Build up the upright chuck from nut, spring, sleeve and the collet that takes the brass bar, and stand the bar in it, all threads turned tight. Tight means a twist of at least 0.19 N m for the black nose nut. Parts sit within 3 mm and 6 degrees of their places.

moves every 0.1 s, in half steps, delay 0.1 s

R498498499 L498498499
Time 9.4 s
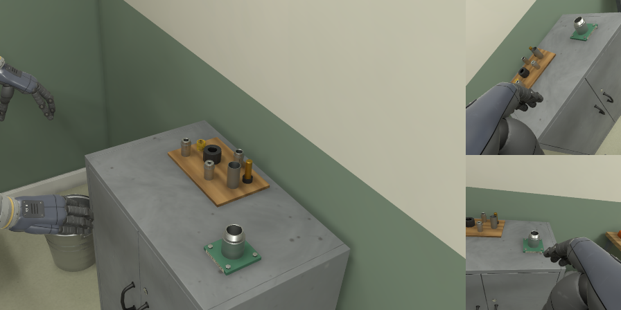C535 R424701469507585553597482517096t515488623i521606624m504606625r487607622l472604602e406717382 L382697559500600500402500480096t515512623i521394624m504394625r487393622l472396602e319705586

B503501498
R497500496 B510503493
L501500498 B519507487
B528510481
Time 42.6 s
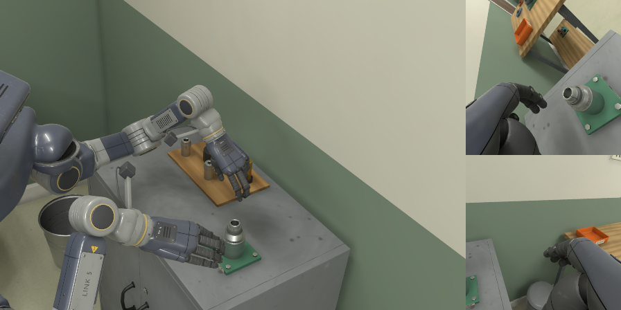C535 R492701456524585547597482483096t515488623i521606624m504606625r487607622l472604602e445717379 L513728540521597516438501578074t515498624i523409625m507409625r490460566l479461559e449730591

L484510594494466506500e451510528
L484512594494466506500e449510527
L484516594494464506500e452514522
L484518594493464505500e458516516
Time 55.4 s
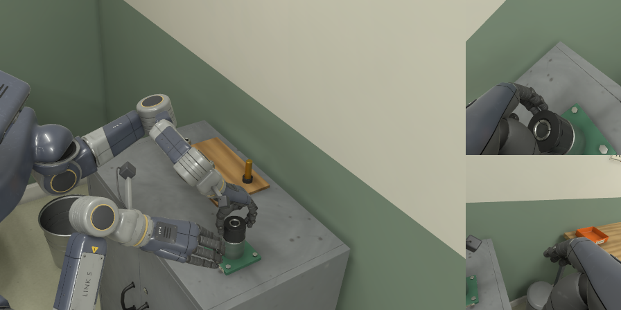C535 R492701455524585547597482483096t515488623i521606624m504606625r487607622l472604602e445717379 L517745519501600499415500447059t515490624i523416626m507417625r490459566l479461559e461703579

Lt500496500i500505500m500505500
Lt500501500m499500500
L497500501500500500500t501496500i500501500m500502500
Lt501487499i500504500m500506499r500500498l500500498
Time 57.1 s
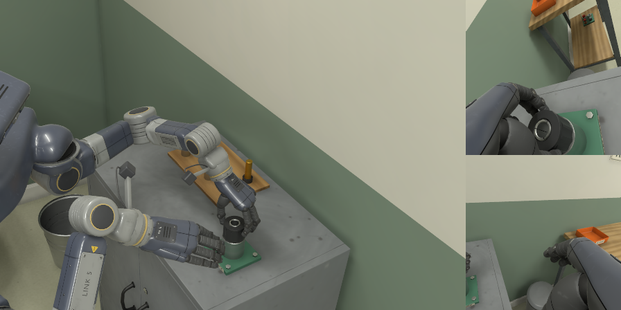C535 R492701455524585547597482483096t515488623i521606624m504606625r487607622l472604602e445717379 L516745519500600500424500565050t516486624i524421625m506421625r490458557l478459552e450723591

L498500499500604500500t499478496m501512497r499499499
L498500499500608500500e553494451
L497500501500610500500
L497498501501610498500e566466427
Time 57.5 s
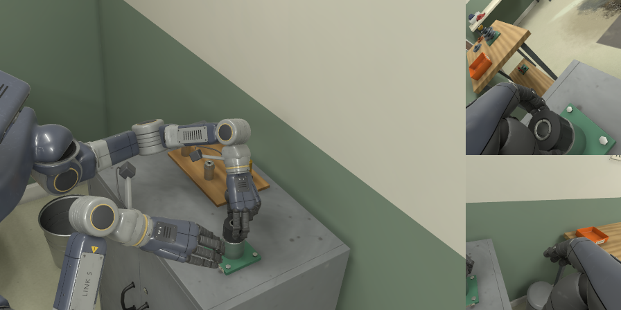C535 R492701455524585547597482483096t515488623i521606624m504606625r487607622l472604602e445717379 L516745519500600500482500598050t515486624i524421625m506421625r490457556l478459551e457725585

L498498499501596498500
L498498499500574500500t500480497i499510499m500511498
Re502502501 L497498501500546500500t500490499i499505500m500505499e526472460
L497498501501522498500t500501500i500499500m499500500
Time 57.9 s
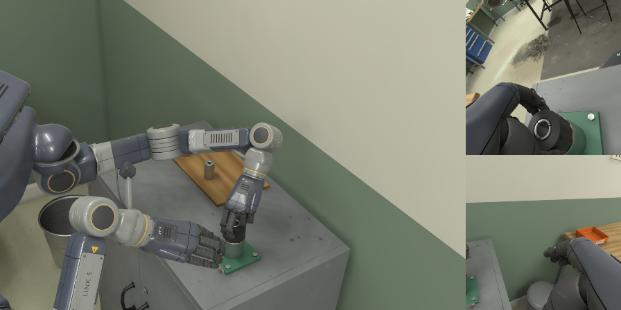C535 R492701455524585547597482483096t515488623i521606624m504606625r487607622l472604602e445717379 L516745519500600499549501587050t515486624i524421625m507421625r489457556l478459551e468719570

Lt500502500i500498500m500499500e502480496
L498498499500498500500t500503500i500497500m500498500
L497500501500482500500t500503500i500497500m501496500
L497500501500462500500t500504500i500496500m500495500r500501502l500501501e480506533
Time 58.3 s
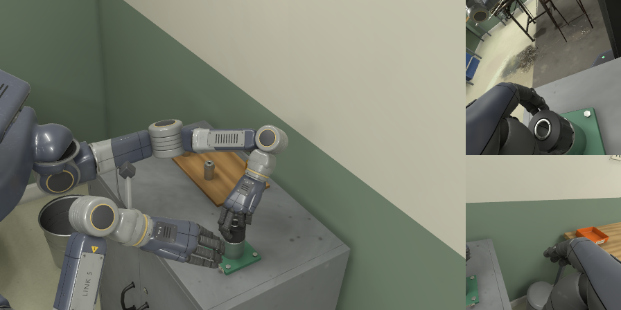C535 R492701455524585547597482483096t515488623i521606624m504606625r487607622l472604602e445717379 L517745519500600500557500582055t515488624i524418625m506419626r489457556l478459551e469715569

L497500501500436500500r500501504l500501503
L496498500500410500500m500498500r501503505l501503504
L496498500500394500500r500501506l501501505
L498498499500390500500r500500504
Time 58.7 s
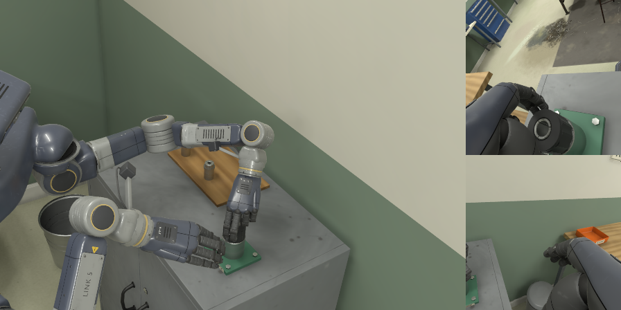C535 R492701455524585547597482483096t515488623i521606624m504606625r487607622l472604602e445717379 L517745520500600500515500599063t515492624i524415625m507414626r490459560l478460554e461718581

L498498499498394499500r500500504l500500503e442484553
L498498499498400499500r500500502
L496498498500404500500r500500502l500500502e464446524
L497498496500406500500l501500502
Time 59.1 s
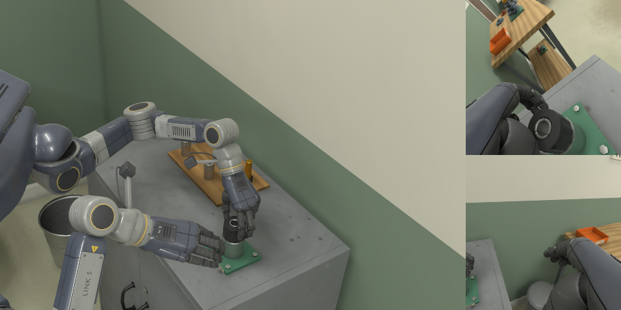C535 R492701456524585547597482483096t515488623i521606624m504606625r487607622l472604602e445717379 L517745520500600500440500580063t515492624i524414625m507414626r490460565l478461558e448715592

L496498498500408500500r500500501e502450492
L498498499498406499500e532490474
L499500497498402499500e555504457
L499500497500396500500e565492442
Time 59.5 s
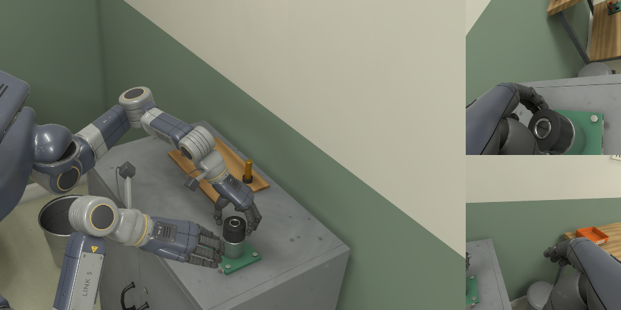C535 R492701455524585547597482483096t515488623i521606624m504606625r487607622l472604602e445717379 L516745520500600501403500523063t515492624i524414625m507414626r490460566l479461560e448706591

L498498499500392500500t500498500i500501500m500502500
L498496499500406500500t500495500i500505500m500505500
L498496499502428501500e542468438
L496500500502456501500t500495500i500505500m500505500
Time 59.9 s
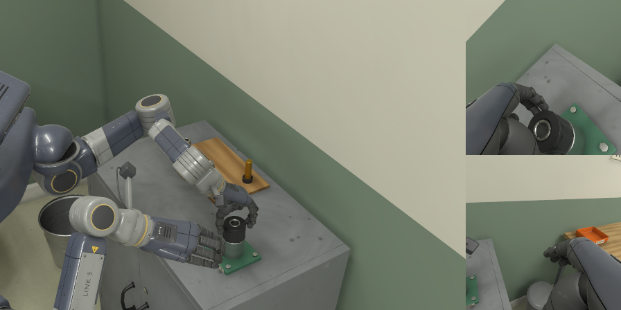C535 R492701455524585547597482483096t515488623i521606624m504606625r487607622l472604602e445717380 L517745519501600499413500451060t515491624i524416625m507416626r490460566l479461560e461703578

Lt500501500i500501500m500502500
L497500501500496500500t500494500i499503500m500503499l500500499
Lt501486498i499507499m499507498r500500497l500500498
Lt502478497i499510499m499510498l501500497
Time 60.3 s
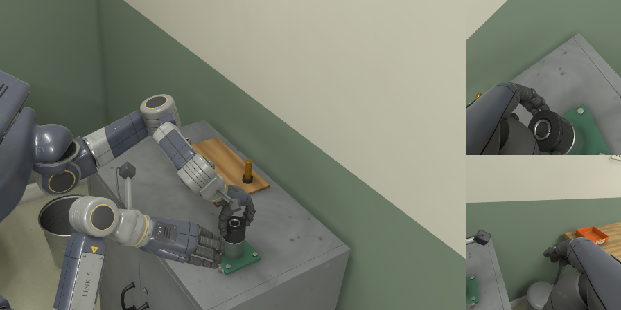C535 R492701455524585547597482483096t515488623i521606624m504606625r487607622l472604602e445717379 L516745519501600500424501435054t515488625i524419626m507419626r490460566l479461560e464700573

L498498499500516500500m499510498r500500497
L497498501500540500500t502478496i499512498m500512497r500500497l501499497e483522532
L497498501499568502500t501478496r500500497
L497500501499594502500l500500498
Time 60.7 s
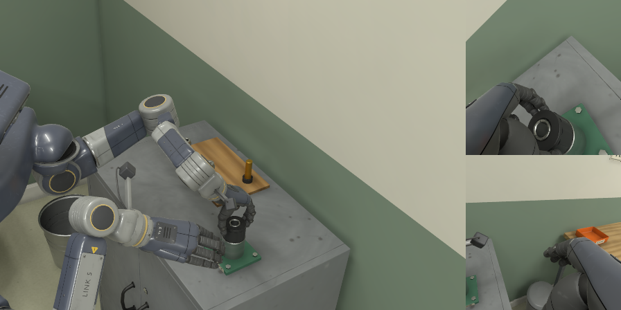C535 R492701455524585547597482483096t515488623i521606624m504606625r487607622l472604602e445717379 L516745519500600500416500446050t515486624i524421625m506421625r490460562l479461556e462702577

L497500501500604500500m500511498r500500497l500500498
L497498501501602498500
L498498499500600500500r500499497l500499498
L498498499498600499500
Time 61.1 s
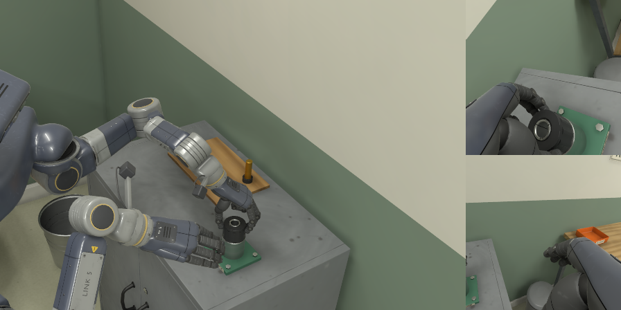C535 R492701455524585547597482483096t515488623i521606624m504606625r487607622l472604602e445717379 L516745520500600501401500515050t516486624i524421625m506421625r490460559l479460554e452713590

L497498501498600499500
L497498501500600500500t499478496r500499499l500499499e518536483
L498498499500602500500
L498498499500606500500e549508456
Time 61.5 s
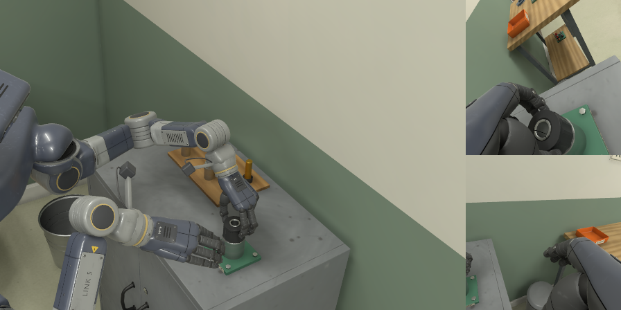C535 R492701455524585547597482483096t515488623i521606624m504606625r487607622l472604602e445717379 L516745519500600500437500578050t516486624i524421625m506421625r490459557l479459552e451724590

L497500501500610500500r499499499l500499499e559484445
L497500501502612501500
L498498499503606499500e564466423
L498498499500586500500
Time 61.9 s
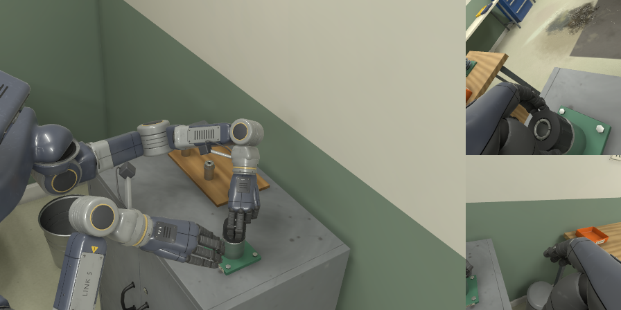C535 R492701455524585547597482483096t515488623i521606624m504606625r487607622l472604602e445717379 L516745520500600500512500599050t515486624i524421625m506421625r490458556l478458551e462723579

L497498501502562501500t499485498i499508499m500508498e535468446
L497498501502534501500t500496500i500502500m500502500
L498498499503512499500t500501500i500499500m500499500e507478488
Lt500502500i500498500m500498500
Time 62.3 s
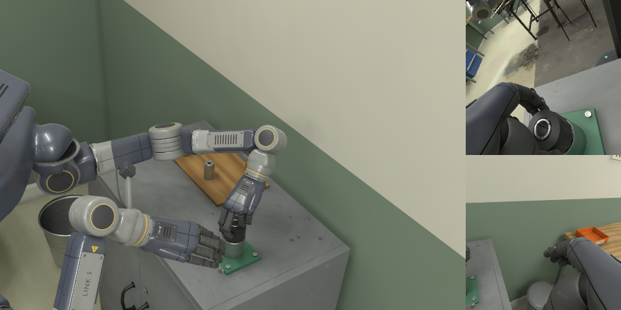C535 R492701455524585547597482483096t515488623i521606624m504606625r487607622l472604602e445717379 L517745519500600499557501582052t515487624i524420625m506420626r490458556l478458551e469716569

L497498501502494501500t499503500i500497500m500497500e495486504
L496500500502474501500t499505500i500496500m500496500r500500501l500500501
L497498501500450500500i500496500m500496500r500502503l500500503
L497498501500422500500r500502506l501502505
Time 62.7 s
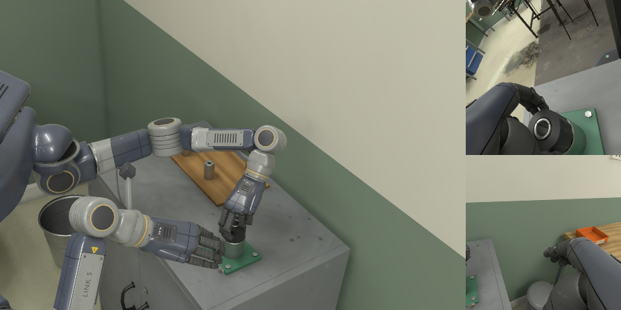C535 R492701455524585547597482483096t515488623i521606624m504606625r487607622l472604602e445717379 L517745519500600500546500589060t515491625i524416625m506416626r490458557l478458551e466716574

L496500503500400500500t500501500r500501504l501503506
L496498500500390500500l501502504
L496496498498390499500r500500502e438488562
L496498498498398499500l500500502
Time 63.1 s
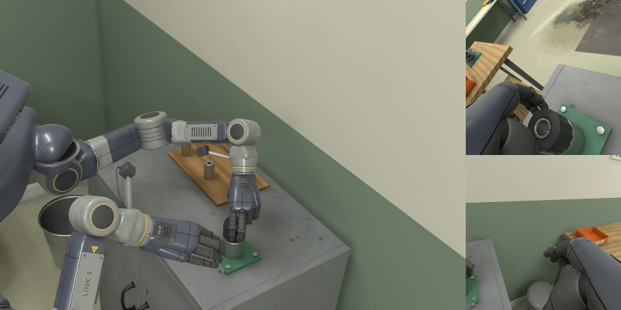C535 R492701456524585547597482483096t515488623i521606624m504606625r487607622l472604602e445717379 L517745520500600501484499599063t515493624i524414625m506414625r490459561l478461557e456719586

L496498498498402499500r500500502
L499498497500406500500r500500502e475440514
L498498499500408500500r500500502l501500501e492438498
L496500498500406500500r500500502e521480482
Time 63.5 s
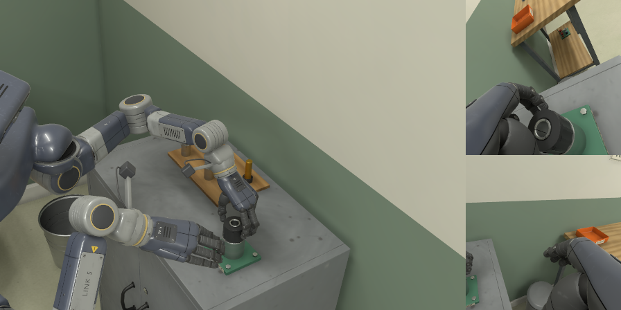C535 R492701456524585547597482483096t515488623i521606624m504606625r487607622l472604602e445717379 L517745520500600501421499562063t515493624i524414625m506414625r490459564l478461559e446710594

L496500498498400499500e546504465
L501498498498394499500e562496447
L501498498500392500500
L498498499502398501500t500495500i500506500m500505500
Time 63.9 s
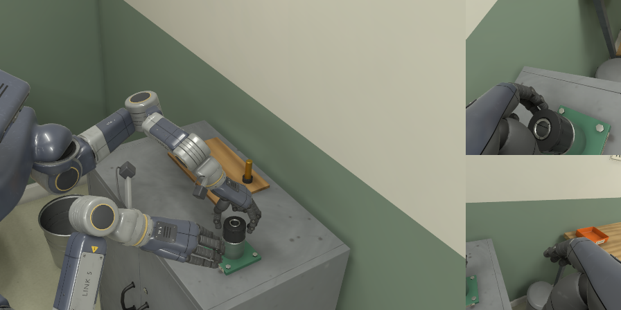C535 R492701456524585547597482483096t515488623i521606624m504606625r487607622l472604602e445717379 L516745520500600500400500493063t515493624i524414625m506414625r490460566l479461560e453706587

L496496498502418501500e552478432
L496498500502444501500m500505500e531474451
L497498501500472500500t500496500i500504500m500505500
L497498501500492500500t500501500i499500500m500501500
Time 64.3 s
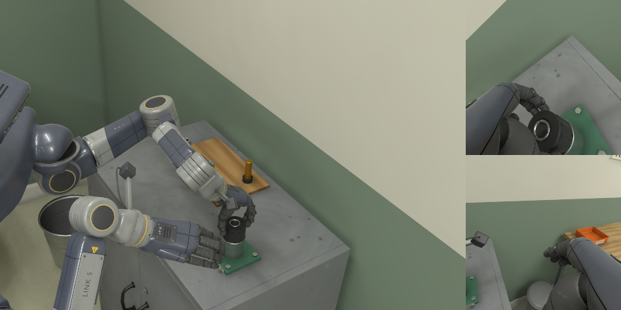C535 R492701455524585547597482483096t515488623i521606624m504606625r487607622l472604602e445717379 L517745519500600500423501436054t515489624i524420625m506419626r490460566l479461560e464700574

Lt501493500i499503500m500503499
Lt501485498i499507499m500506498r500500497l500500497
L496500500500508500500t502477497i499511499m500510498
L497500501500530500500m500510498r500500497l501500497e488518523
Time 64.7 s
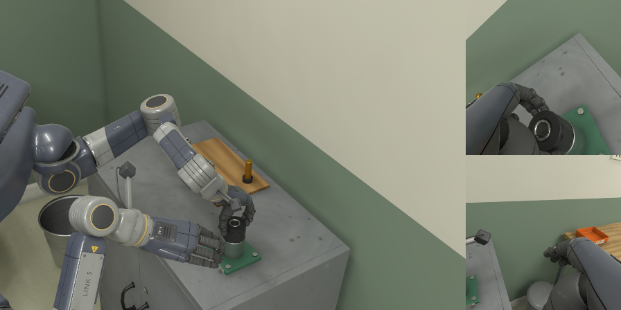C535 R492701455524585547597482483096t515488623i521606624m504606625r487607622l472604602e445717379 L517745519500600500424500435052t515487625i523421625m506420625r490460565l479461559e464700573

L497500501500556500500t501478496i499513498m500512497r500500497l501499498
L497500501499584502500l501499498
L498500499499602502500r500500497l500500498
L497500501500604500500t500478496m500511498r500499497l500500498
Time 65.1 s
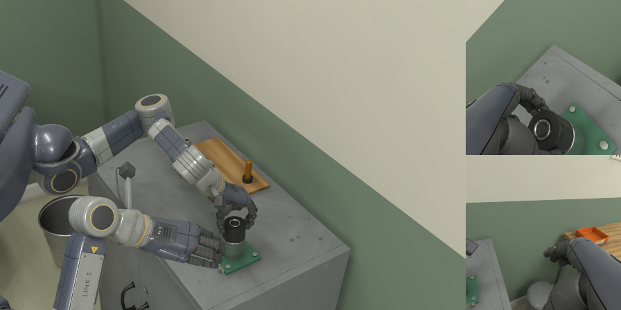C535 R492701455524585547597482483096t515488623i521606624m504606625r487607622l472604602e445717379 L516745519500600500405500469050t516486624i524421625m506421625r490459561l479460556e458705582

L497500501500602500500
L497500501500600500500i499512499r500499497l500499498
L497500501498600499500
L497500501498600499500e510540490
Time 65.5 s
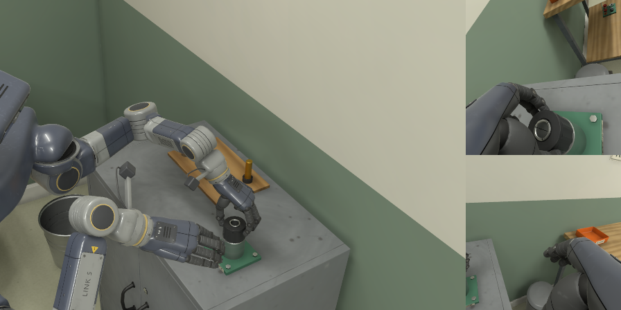C535 R492701455524585547597482483096t515488623i521606624m504606625r487607622l472604602e445717379 L516745519500600501410499544050t515486624i524421625m506421625r490459558l479460553e449718592

L497500501500600500500r500499499l500499498
L498500499502604501500
L498500499501608503500e559498445
L497500501501610503500t499479496r500499499e563476436
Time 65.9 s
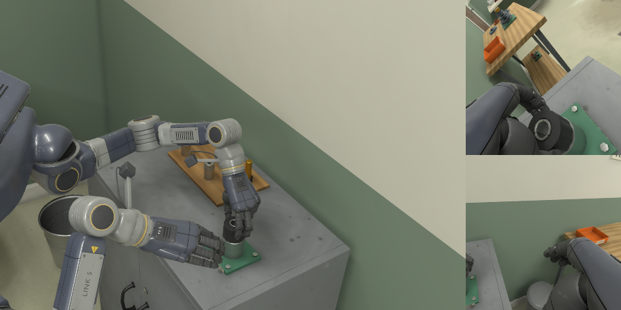C535 R492701455524585547597482483096t515488623i521606624m504606625r487607622l472604602e445717379 L516745519501600500474500596050t516486624i524421625m506421625r490458556l478458551e457724585

L497500501500610500500
L497500501500594500500e560468426
L498500499502572501500t499482498i499511499m500510498
Re501502498 L498498499502544501500t500492499i500505499m500504499e526468460
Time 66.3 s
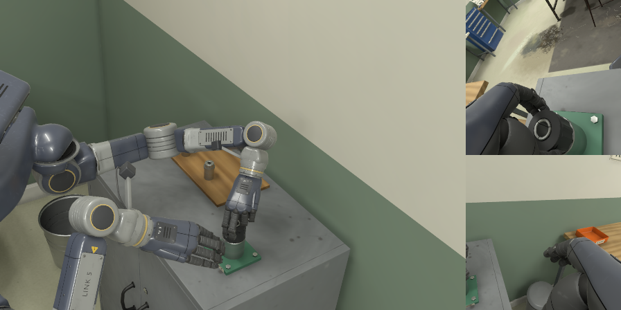C535 R492701455524585547597482483096t515488623i521606624m504606625r487607622l472604602e445717379 L516745519501600499539501592050t515486624i524421625m506421625r490457556l478458551e466720574

L497500501502520501500t500501500i500499500m500499500
L497500501t500501500i500498500m500498500e503480495
L497498501502498501500t500503500i500497500m500497500e500482500
L497498501502482501500t500503500i500496500m500496500
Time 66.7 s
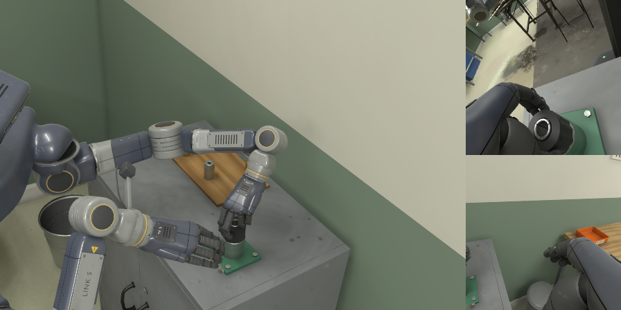C535 R492701455524585547597482483096t515488623i521606624m504606625r487607622l472604602e445717379 L517745519500600500557500582054t516488624i524419625m506419625r490457556l478458551e469714570

L497498501502460501500t500504500i499495500m500495500r500501502l500501501
L497500501500432500500i499497500m500497500r500502506l501502505e460516558
L496500500501406498500r500501504l500502504
L496498500500394500500r500502504l501501506
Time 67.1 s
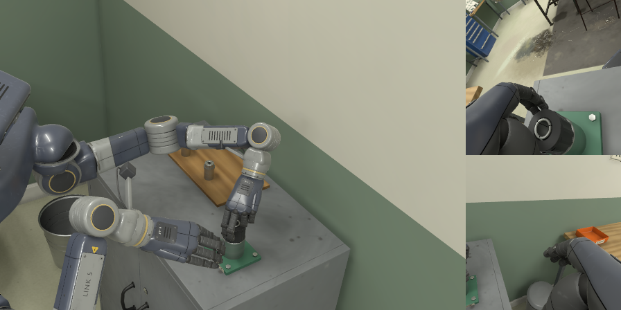C535 R492701455524585547597482483096t515488623i521606624m504606625r487607622l472604602e445717379 L517745519500600500531500595062t515492624i524414625m506414625r490458558l478459552e464716577

L496496498498390499500r500501505
L498498499498394499500l501500504
L498498499498400499500l500500502e453466536
L497498496498404499500r500500502
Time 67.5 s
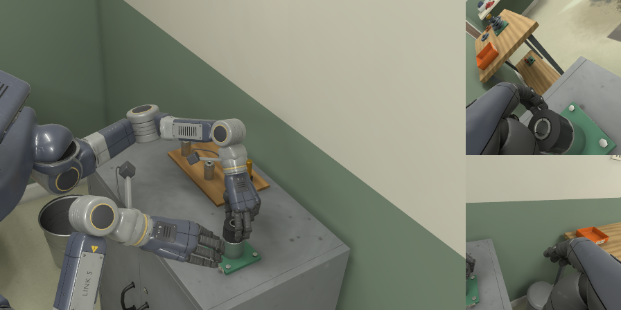C535 R492701456524585547597482483096t515488623i521606624m504606625r487607622l472604602e445717379 L517745520500600501446499584063t515492624i523414625m506414625r490460565l479461559e448714593

L496498498500408500500
L496500498500408500500l500500501e509460487
L498500499500402500500e535492473
L499498497498398499500e556498455
